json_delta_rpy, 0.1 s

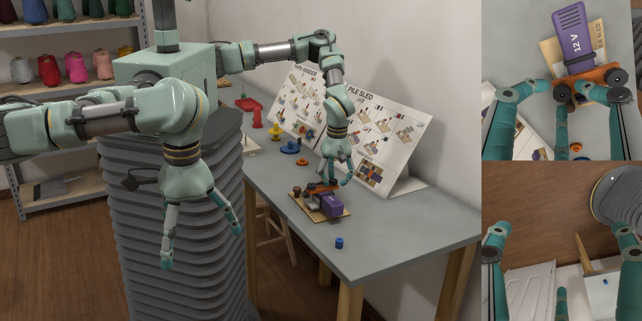R 327 -484 290, 0 0 -100, 0 100 0, 142, tips 0 -82 147, 71 41 147, -71 41 147. L 478 153 96, 0 0 -100, -62 -78 0, 42, tips 0 29 147, 25 -15 147, -25 -14 147. Base. Camera 648 -1017 732, -34 83 -44, 93 37 -3

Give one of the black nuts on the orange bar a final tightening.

{"left": {"grip": 0.18, "thumb": {"thumb_x": 0.0, "thumb_y": -7.0, "thumb_z": 0.0}, "index": {"index_x": -6.0, "index_y": 4.0, "index_z": 0.0}, "middle": {"middle_x": 6.0, "middle_y": 4.0, "middle_z": 0.0}}}
